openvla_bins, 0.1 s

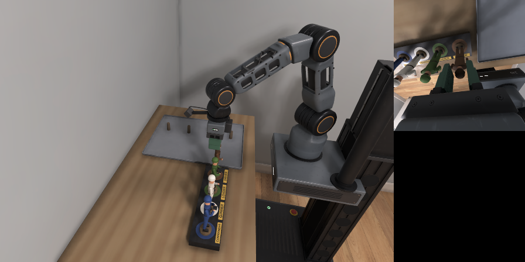R 63 39 824, -3 81 58, 19 -56 80, 30. Base. Camera 683, 3 -81 -58

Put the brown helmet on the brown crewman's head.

128 128 128 128 128 128 109 128 128 128
